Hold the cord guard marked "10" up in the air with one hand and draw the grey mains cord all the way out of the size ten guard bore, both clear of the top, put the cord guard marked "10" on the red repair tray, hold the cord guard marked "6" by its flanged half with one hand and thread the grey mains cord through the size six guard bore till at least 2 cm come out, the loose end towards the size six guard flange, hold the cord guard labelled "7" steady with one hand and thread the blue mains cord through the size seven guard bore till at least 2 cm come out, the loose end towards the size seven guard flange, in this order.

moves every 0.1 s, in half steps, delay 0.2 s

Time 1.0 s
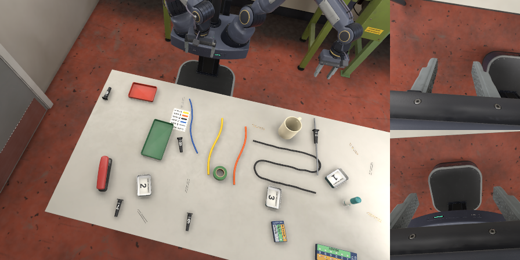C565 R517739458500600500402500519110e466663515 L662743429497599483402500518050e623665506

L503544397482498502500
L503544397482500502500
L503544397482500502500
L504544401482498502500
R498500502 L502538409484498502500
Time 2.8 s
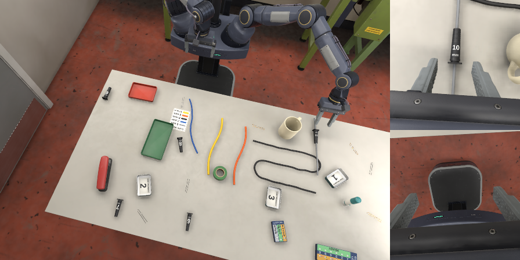C565 R518739458500600500402500519110e466663515 L663764380493591458401500517050e634691473

hold
L498500502500500500486
L498508498
L497522495
L495538487500498500500
L494548483
L494548481
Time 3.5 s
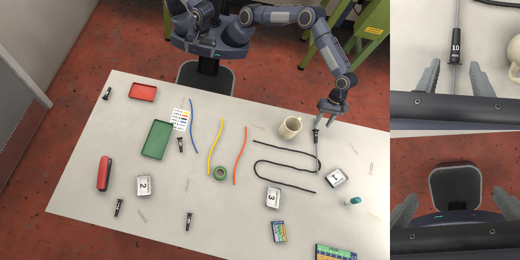C565 R518739459500600500402500519110e466663515 L663767380493591459401500517036e634693472

L494544483
L495530487
L496520493
hold
L498502500
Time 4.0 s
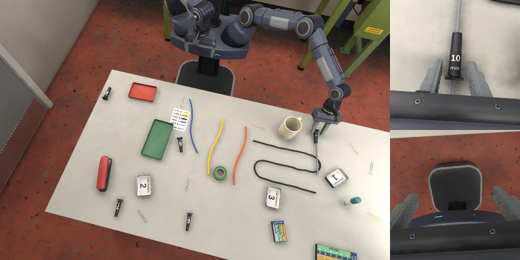C565 R518739458500600500402500519110e466663515 L662779375493591459401500516036e635700467

L498498502500500498464
hold
hold
L498498500
hold
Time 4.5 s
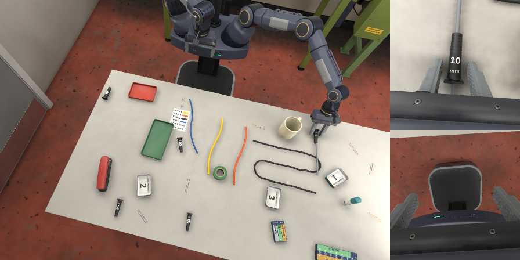C565 R518739459500600500402500519110e466663515 L662780374494591459401500516036e635701466

hold
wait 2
R498498502 L498496502
R498490502e500492498 L498488502e504494501
R498476502e500476498 L498474502e504480501
R498460502e500462500 L498460502e502464500
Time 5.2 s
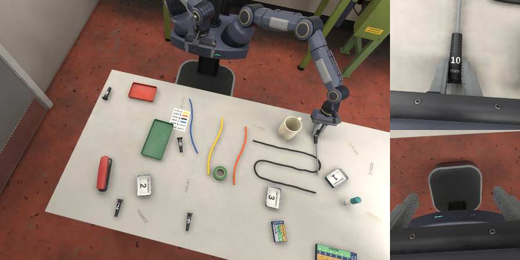C565 R518738458500600500402500519110e466662515 L662780374493591459401500516018e635701466

R498450502e500456500 L498448502e498456498
R498444502e500456502 L498442502e498454500
R498450502e500458500 L498448502e498458500
R498456502e500458498 L498456502e500460498
R498460502e500458498 L498456502e500460498
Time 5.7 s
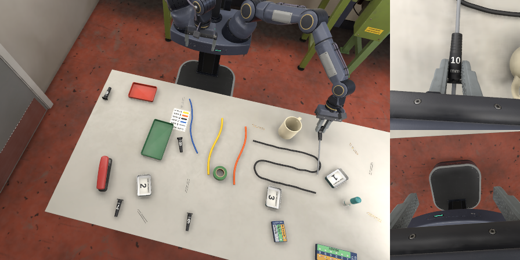C565 R518726459500600500402500519110e466651516 L662767374494591459401500516018e635689467

R498456502e500458498 L498454502e500458498
R498456502e500458498 L498452502e500458500
R498458502e500458498 L498456502e500460498
R498462502e502458498 L498460502e502462498
R498470502e501460496 L498468502e502464498
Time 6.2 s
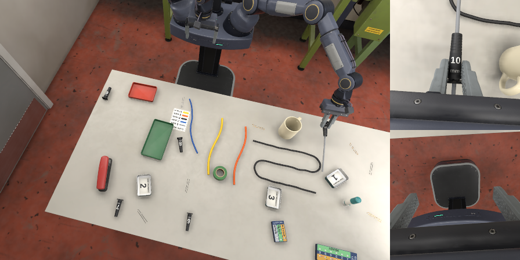C565 R518714458500600500402500519110e466640516 L662756374494591459401500516018e635678467

R498482502e499476496 L498482502e502480498
R497494503 L498494502e500496498
hold
hold
hold
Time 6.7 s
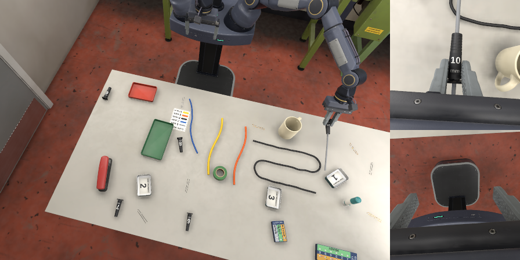C565 R518711458500600500402500519110e466634515 L662752374493591459401500516018e635673466

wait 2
R500500500500498500460 L497496503
R505502493498492498460 L483492506498508500500
R510504481498484498460 L463488509498518500500
R520506463495470497500 L433482513498530502500
R528510444495458495500 L406476518500542502500
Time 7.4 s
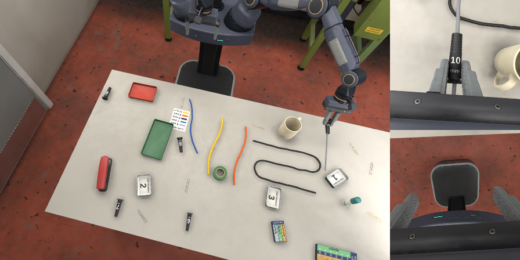C565 R518711457500600499401500515110e466635513 L660751375492591458402500520018e635671468

R533512431493450495500 L390472521500552502500
R538514426493446495460 L380470523498558502500
R542514425491444496460 L379470526498558502500
R540514425490444494460 L381470525498558502500
R542514425490442494460 L375470529498560502500
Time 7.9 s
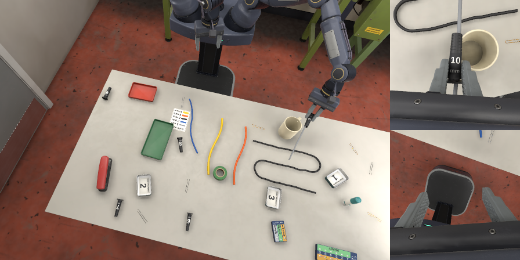C565 R526714442504600496403503477072e470641500 L636746379475590464417499556018e633664471

R542514425492442494500 L379470528498558502500
R542514425491442496500 L377470528500560502500
R540514425491444496500 L383472527500558502500
R542514425490442494500 L381470527498558502500
R541514427490444494500 L385470528498556502500
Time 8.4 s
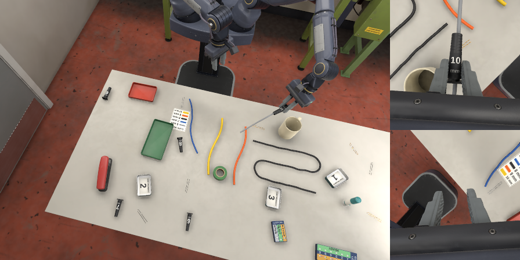C565 R537718421512599494428504431030e478654482 L604739385459589481458499591018e628660471

R538512432493446495500 L391472527498554502500
R535510439493452495500 L401474525498550502500
R527508457493466497500 L428482519500536500500
R515504474495478497500 L452486515500522500500
R506500488498488498500 L474492510500512502500
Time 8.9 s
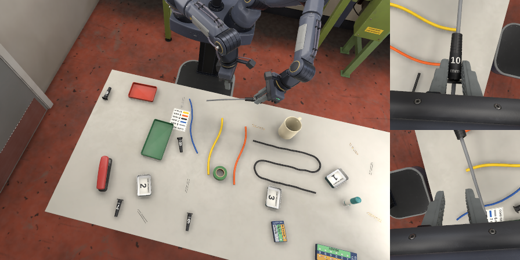C565 R548722401519598496471502404030e494672469 L575732392453588504508500600018e620661465

hold
R499498504498500500500
hold
hold
hold
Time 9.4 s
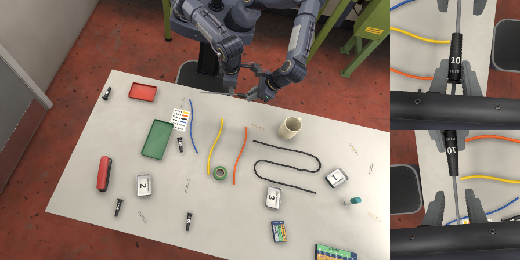C565 R551723397520598496481500402030e501677468 L568730394453588509519500598018e617662463

hold
R497498505
hold
R497498505
hold
